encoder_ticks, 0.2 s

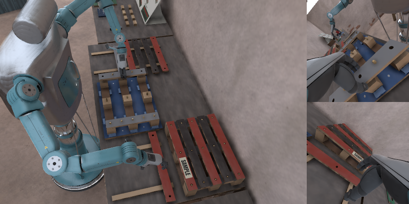R joints 47 48 -40 79 56 -59 6, 580 -360 147, 0 0 -100, 98 20 0, 82, tips 15 -2 125, 21 95 126, 4 95 126. L joints -57 122 16 116 -31 14 95, 350 269 116, 2 1 -100, -28 96 0, 45, tips 15 -15 124, 21 -75 125, 4 -75 125. Torso joints 417. Base. Camera 557 -851 1245, 0 63 -78, 100 6 5
2588,2593,1594,2951,2681,1376,2119,82,15,-2,125,21,95,126,4,95,126,1399,3435,2230,3369,1699,2207,3130,45,15,-15,124,21,-75,125,4,-75,125,417,0,0,2048

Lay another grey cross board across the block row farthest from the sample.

2588,2593,1594,2951,2681,1376,2119,82,15,-2,125,21,95,126,4,95,126,1378,3434,2242,3361,1700,2203,3123,29,16,-34,121,20,-62,123,4,-68,123,417,0,0,2048
